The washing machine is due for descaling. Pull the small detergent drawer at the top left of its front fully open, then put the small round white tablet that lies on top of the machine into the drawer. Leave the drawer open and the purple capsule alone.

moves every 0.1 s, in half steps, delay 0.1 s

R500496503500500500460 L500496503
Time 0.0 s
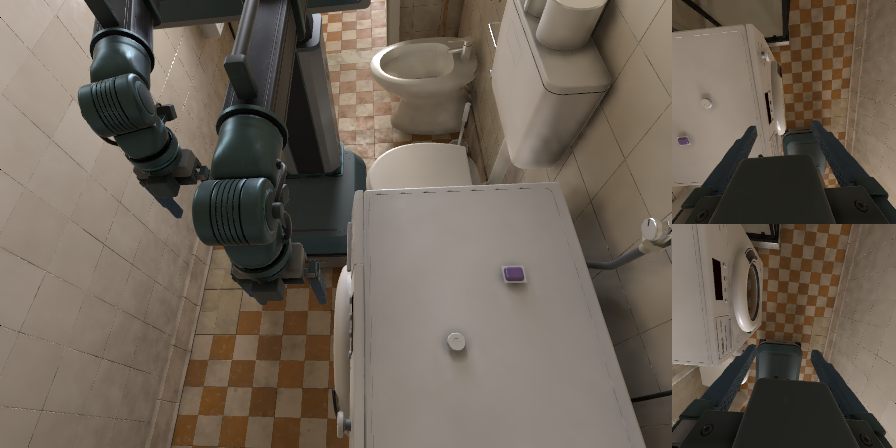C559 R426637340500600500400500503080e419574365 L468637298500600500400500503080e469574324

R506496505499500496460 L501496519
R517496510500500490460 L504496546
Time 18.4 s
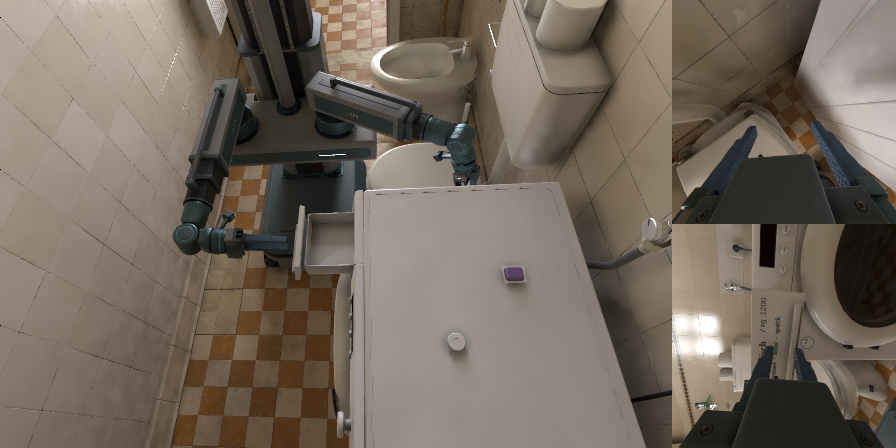C559 R444713364599517498483599500030e383703390 L576763421522597486447500415080e540703443

R500442503e500454503 L500440500e495454504
R498440501e498456501 L498440501e494456505
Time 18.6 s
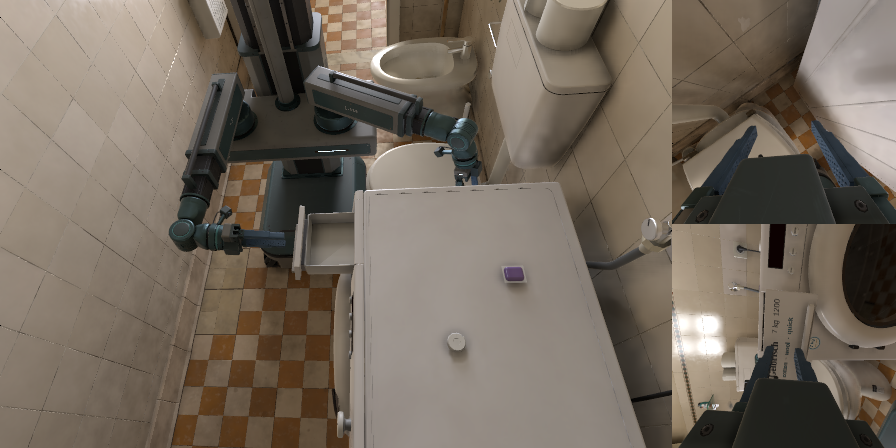C559 R444707364599516498484599500030e383698390 L576758421522596486447500415080e540698443

R500444500e498456501 L498440501e495456504
R498448501e501456502 L501442502e498456501
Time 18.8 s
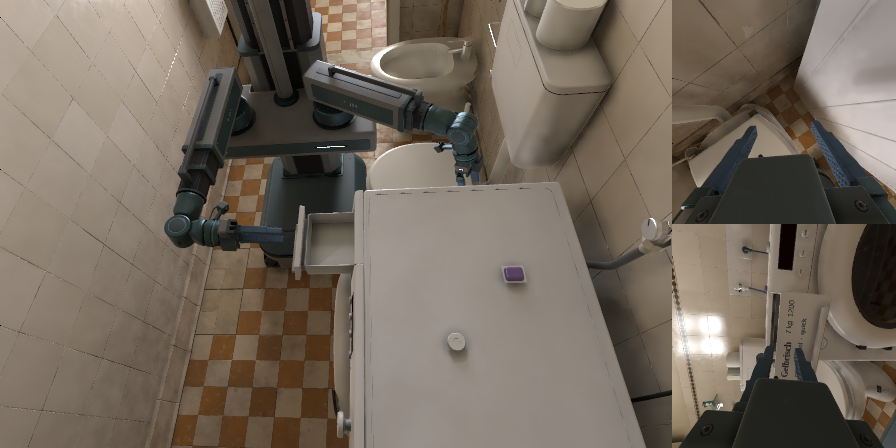C559 R444702364599515498485599500030e383693390 L576752421523596486447500415080e540693444

R498446501e500456503 L501440502e498456501
R498446501e500454503 L498440501e498454501
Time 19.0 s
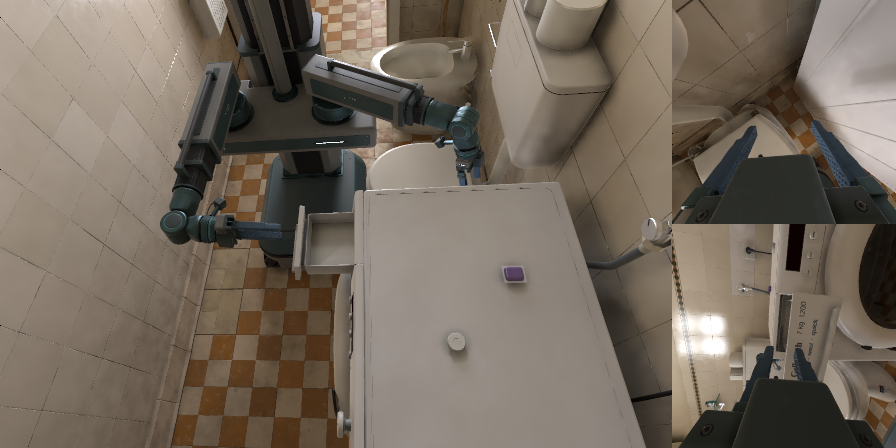C559 R444697364599515498485599500030e383688390 L576747421523596486447500415080e540688444

R500448500e501456502 L498442501e498456501
R500448500e501456502 L500442500e500456500
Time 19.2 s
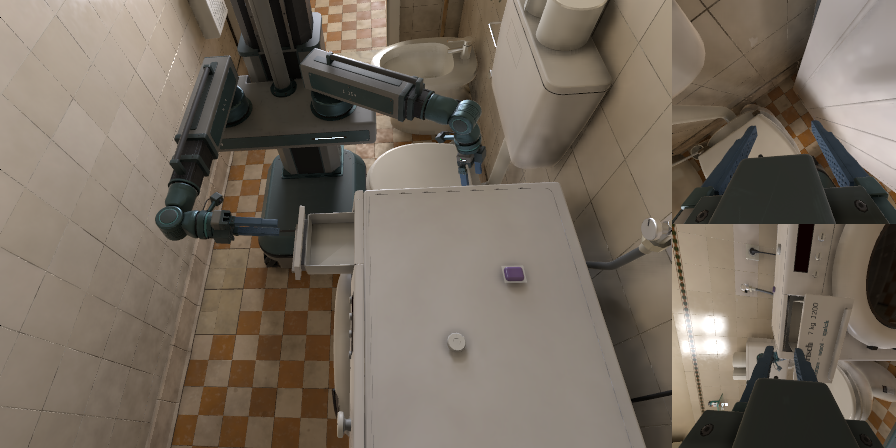C559 R444692364599515498485599500030e383683390 L576742421523596486447500415080e540683444

R498448501e500456503 L500440500e500456500
R500448503e500454503 L498440501e498454501
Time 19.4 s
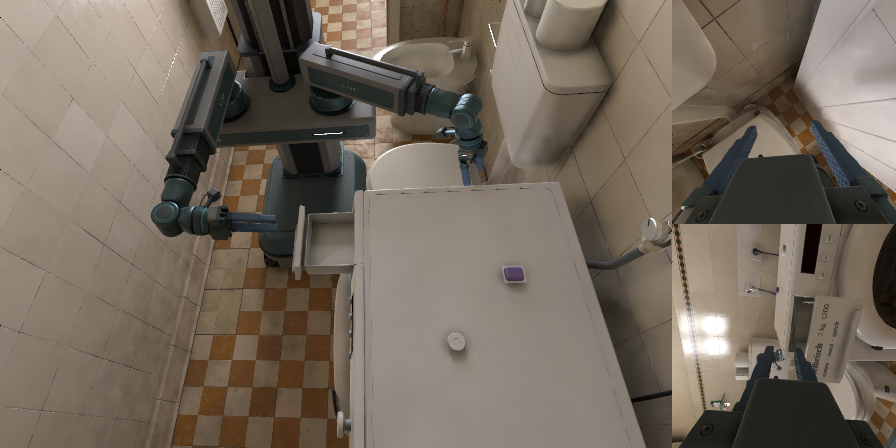C559 R444685364599515498485599500030e383676390 L576736421523596486447500415080e540676444

R500450503e500456503 L498442501e498456501
R498448501e501454502 L500442500e500454500
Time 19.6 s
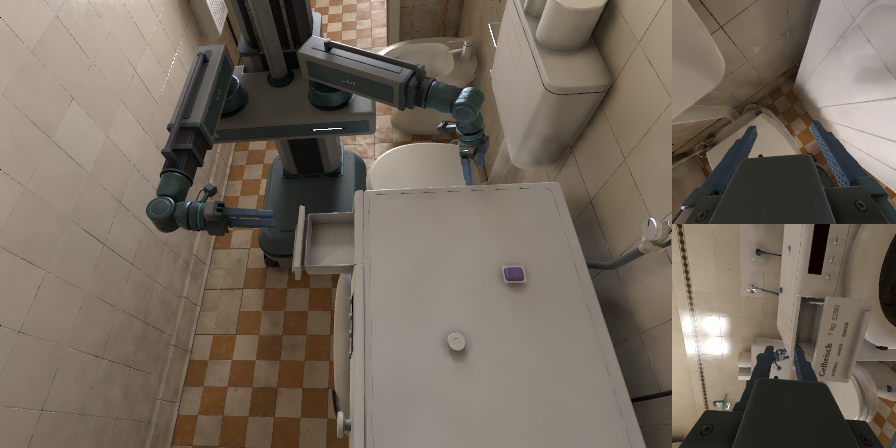C559 R444682364599515498485599500030e383673390 L576732421523596486447500415080e540673444

R498446501e498454501 L500440500e498454501
R500448500e501456502 L498442501e498456501
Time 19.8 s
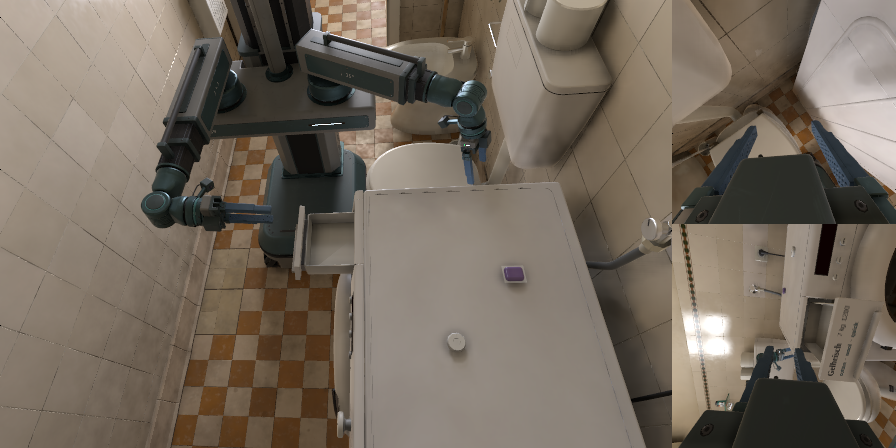C559 R444675364599515498485599500030e383666390 L576726421523596486447500415080e540666444

R500448500e501456502 L500442503e498456501
R498448501e500454503 L500442503e500454500
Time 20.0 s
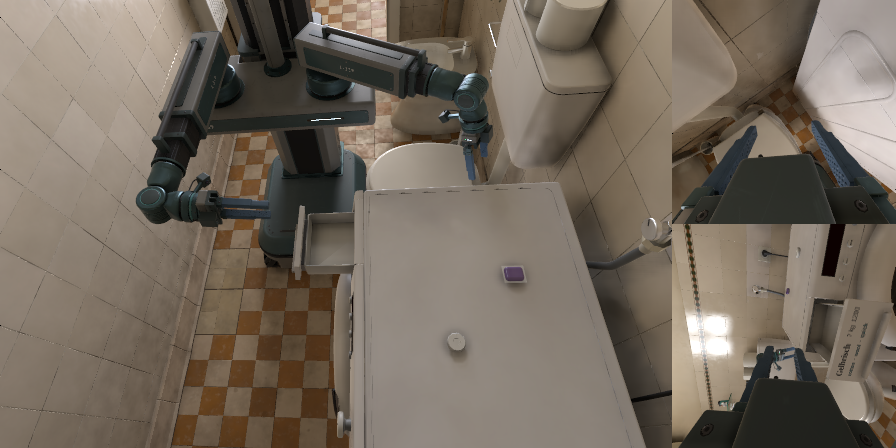C559 R444672364599515498485599500030e383663390 L576722421523596486447500415080e540663444

R500448503e500456503 L500442500e498456501
R500448503e500456503 L500442500e500456500
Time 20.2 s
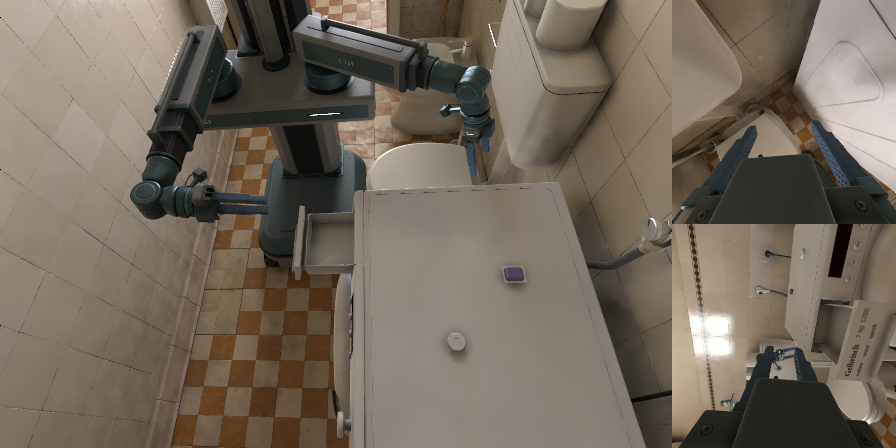C559 R444666364599515498485599500030e383656390 L576716421523596486447500415080e540656444

R498448501e500456503 L498442501e498456501
R498450501e498456501 L498444501e500456500
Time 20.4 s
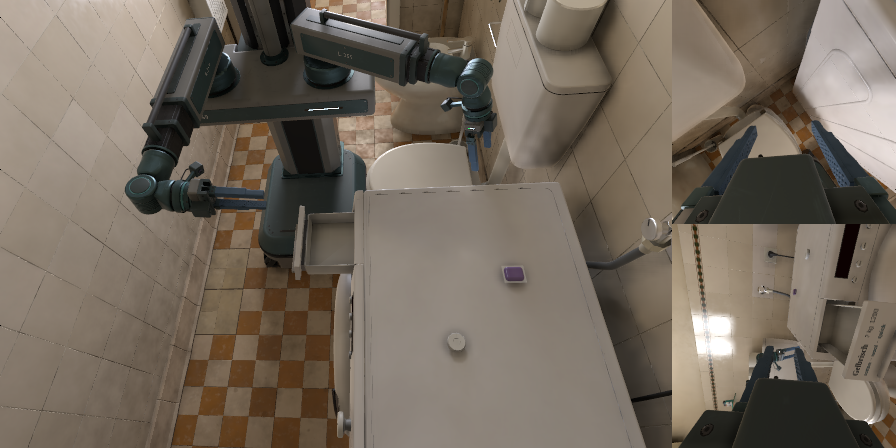C559 R444662364599515498485599500030e383653390 L576712421523596486447500415080e540653444

R498458501e501456502 L498452501e503456498
R500466500e501462502 L500462500e505462496
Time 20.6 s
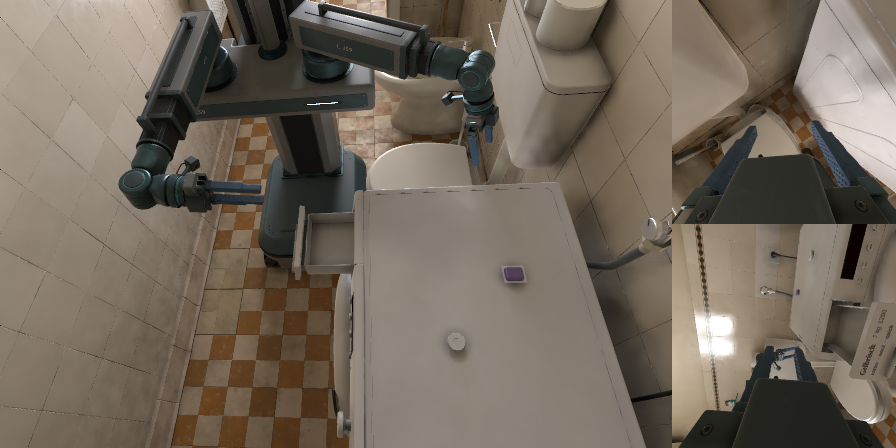C559 R444657364599516498484599500030e383648390 L576707421523596486447500415080e540648444

R498478501e501476502 L498474501e502476499
R498490501 L498488501
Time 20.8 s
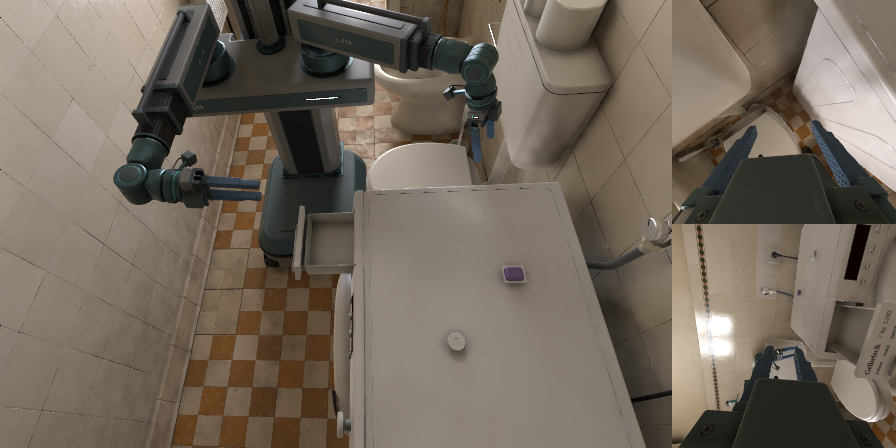C559 R444654364599517498483599500030e383644390 L576704421522597486447500415080e540644443

hold
hold
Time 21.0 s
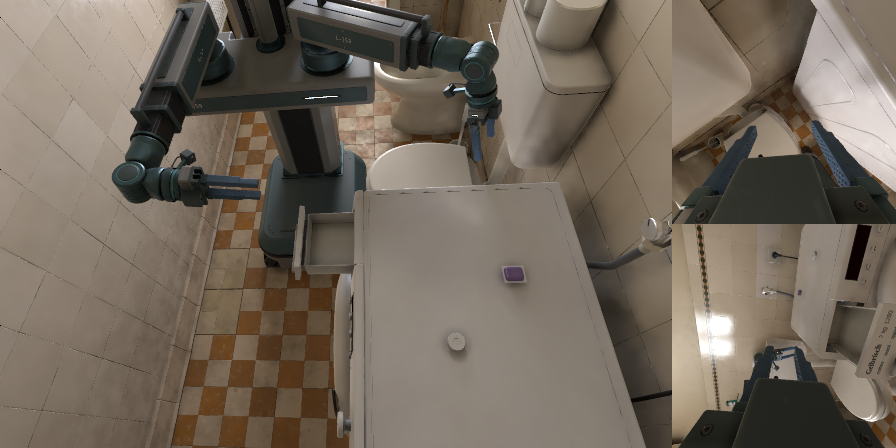C559 R444653364599517498483599500030e383642390 L576703421522597486447500415080e540642443

R514504478492504503534
R527512451483508507500
R542520428477510512500
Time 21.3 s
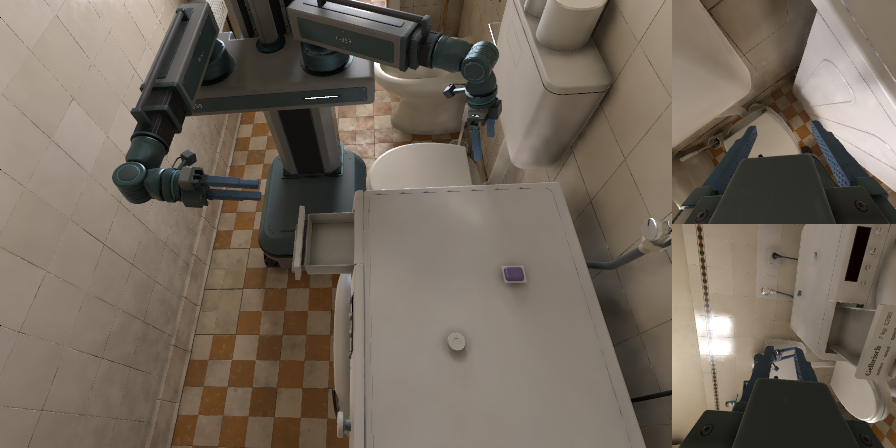C559 R445654362598518497482598499030e384643389 L576703421522597486447500415080e540643443

R550524415472510515500
R555526409470510519500
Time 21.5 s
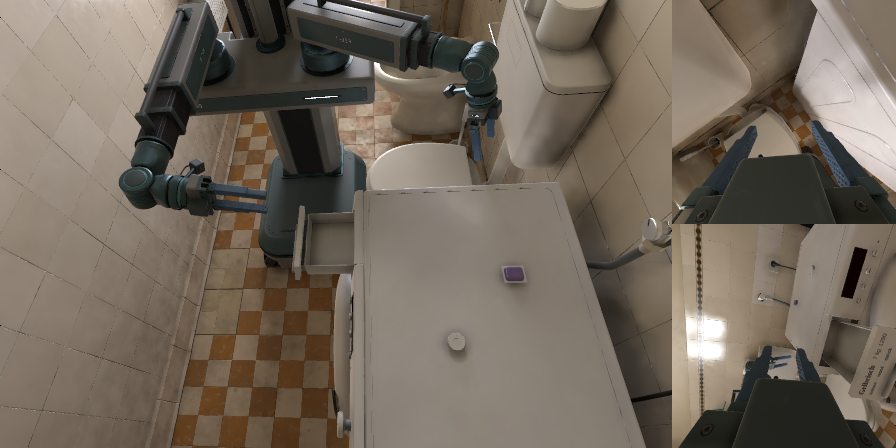C559 R449656355597521492478597491043e388643385 L576703421522597486447500415080e540643443

R556528410470510519500
R560528412471510521500
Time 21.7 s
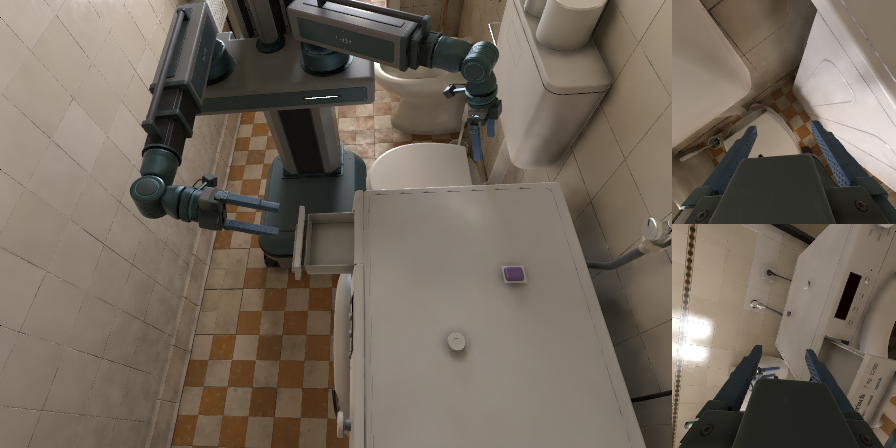C559 R456659345596526486472594481064e394643379 L576703421522597486447500415080e540643443

R561526414471510521500
R564528417472510523500
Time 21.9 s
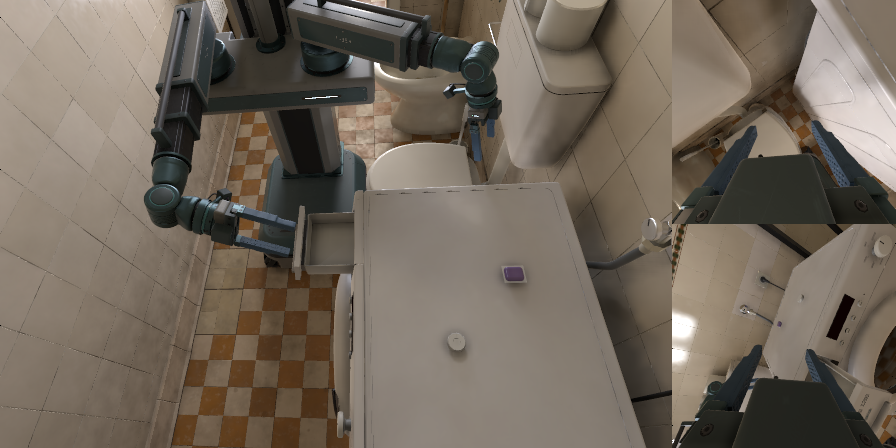C559 R462662335593531480464589472064e401643373 L576703421522597486447500415080e540643443

R566528421471508525500
R570528425473508527500
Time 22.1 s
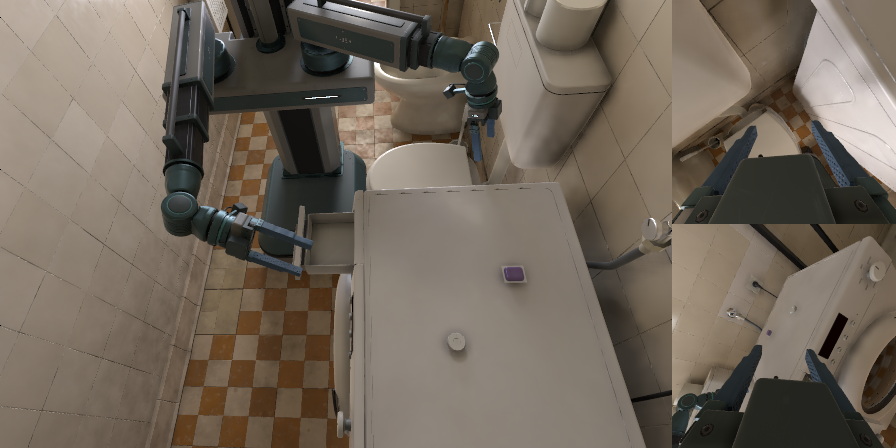C559 R470665326589536473456582464064e409643368 L576703421522597486447500415080e540643443

R571528427475506528500
R573528433475506528500
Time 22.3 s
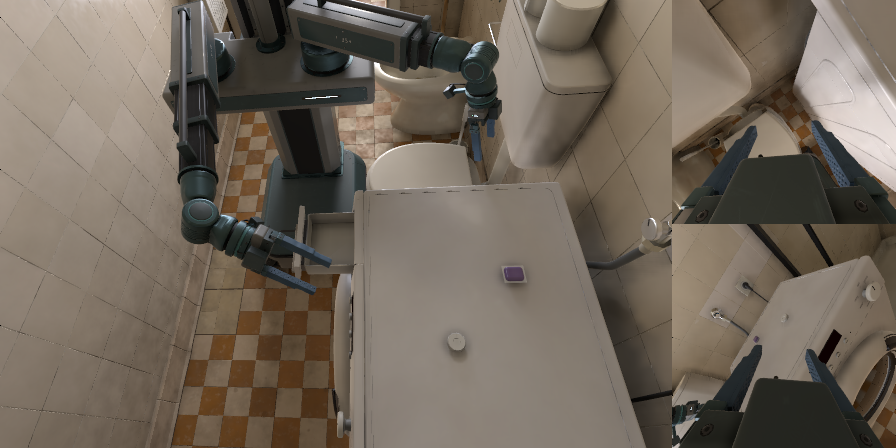C559 R479669316584542465446571456064e422643361 L576703421522597486447500415080e540643443

R574526439477506529500
R579526448478504531500
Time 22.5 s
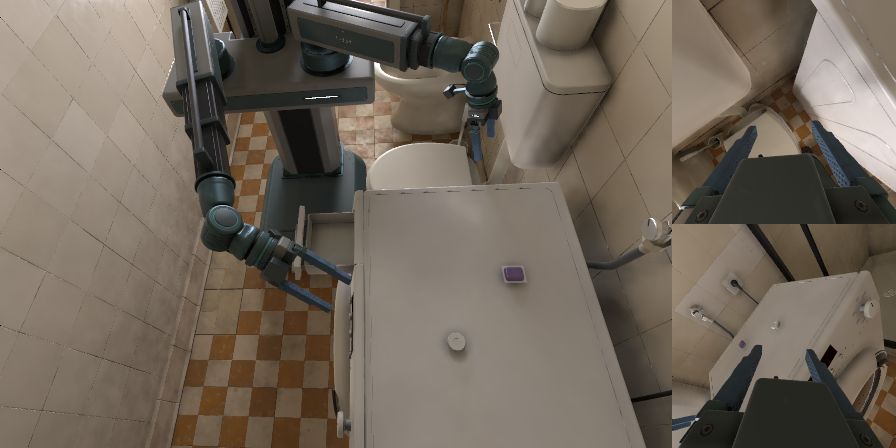C559 R485672311580546461440564452064e427643358 L576703421522597486447500415080e540643443

R581526452481502531500
R583526458482500533500
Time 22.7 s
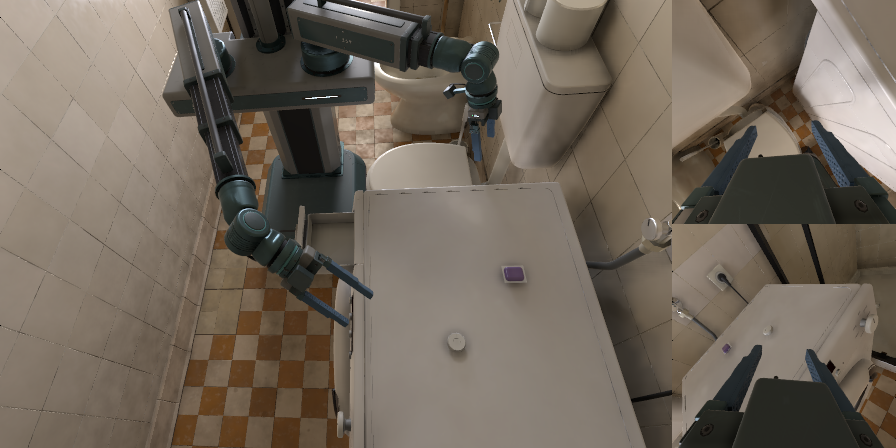C559 R494675305574551456433553448064e438643355 L576703421522597486447500415080e540643443

R586526465483500532500
R590526475485500533500
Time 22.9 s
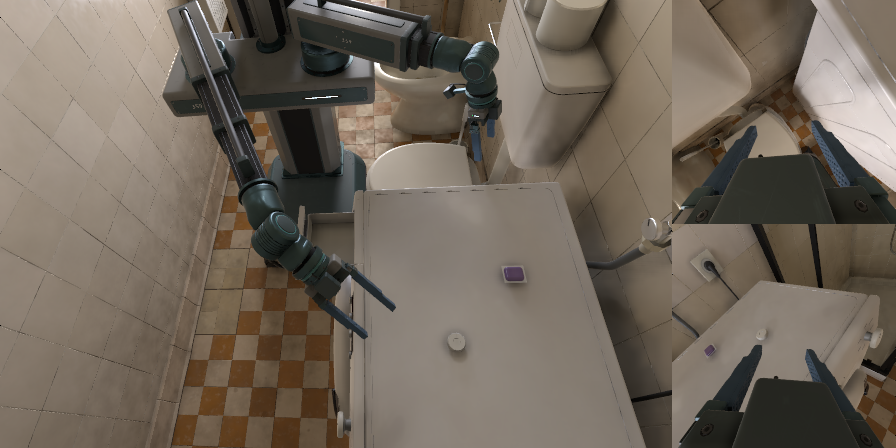C559 R506679299566558452426537444064e456643351 L576703421522597486447500415080e540643443

R592526483486498535500
R596526493488496535500
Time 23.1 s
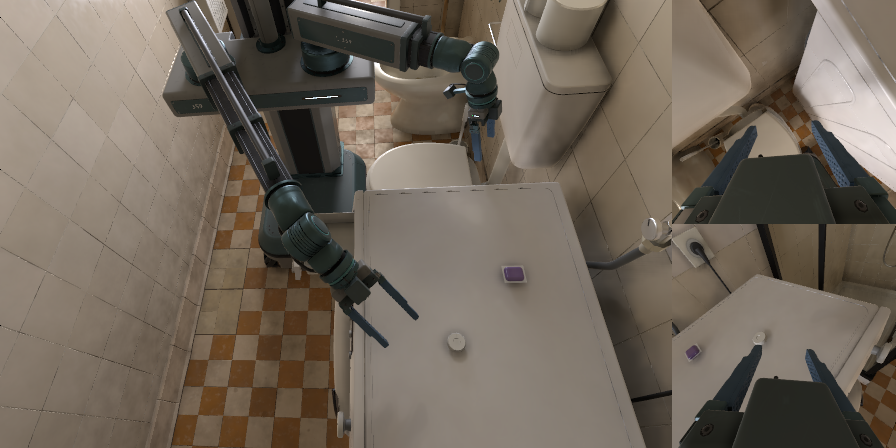C559 R513681297560561449423528443064e463643351 L576703421522597486447500415080e540643443

R594524501492496533500
R576518507494498529500
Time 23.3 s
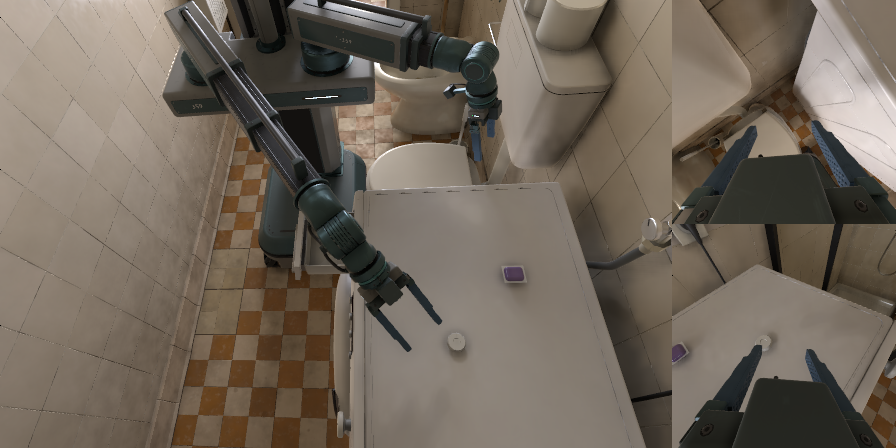C559 R524684296553566447421515440064e476643350 L576703421522597486447500415080e540643443

R559512510495498521500
R530506508498498511500
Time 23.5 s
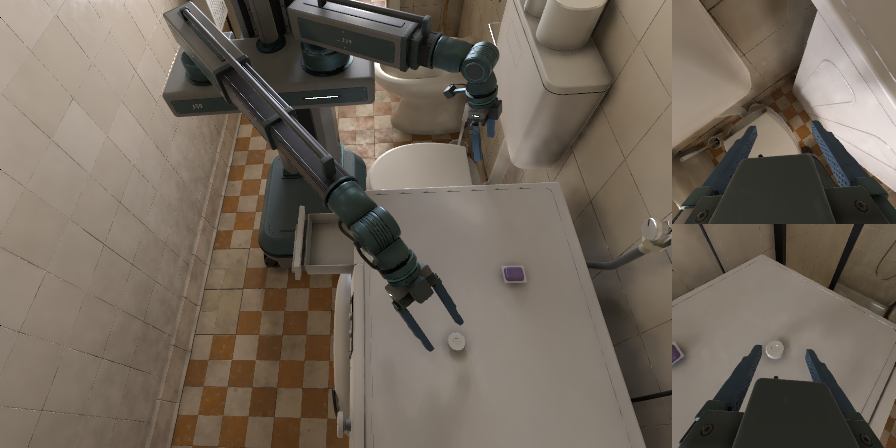C559 R533687297546570446421505439064e488643350 L576703421522597486447500415080e540643443

hold
hold
